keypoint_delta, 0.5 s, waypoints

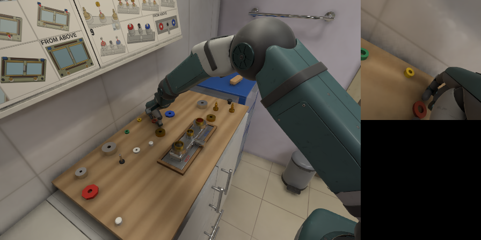R -121 500 643, -1 100 0, -58 -1 81, 21, tips 16 22 107, 17 72 108, 6 44 74. Base. Camera 553, -1 61 80, 100 2 0

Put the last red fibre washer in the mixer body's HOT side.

R500501499495500508506501493t501505500i501491500m500500500 B500500500
